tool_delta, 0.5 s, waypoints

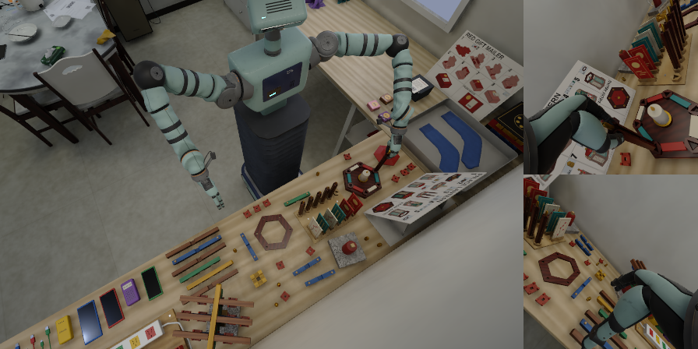R -225 972 390, 0 100 0, 51 0 -86, 81, tips 13 -10 103, 18 89 104, 3 90 105. L 535 1070 622, 0 100 0, -1 0 100, 6, tips 13 -27 104, 13 -53 105, 5 -38 53. Base. Camera 2052, -4 90 44, 100 4 0

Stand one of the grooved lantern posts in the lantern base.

R500500500500500500500 L499502508499501506494t501487496i502512496m500500500 B500500500
